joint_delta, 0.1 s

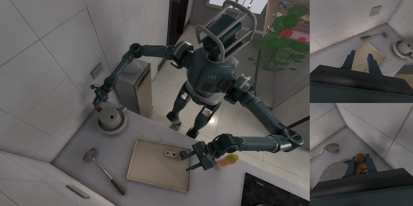R joints 86 59 -103 70 -117 28 42, 669 -476 196, 76 -11 -64, -16 -99 -3, 26. L joints 104 65 -90 107 -98 53 24, 568 248 388, 70 -32 -65, -41 -91 0, 38. Torso joints 439. Base. Camera 745 224 1101, -37 -37 -85, -70 71 0

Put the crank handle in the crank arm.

R500499499499504501497512 B500500500
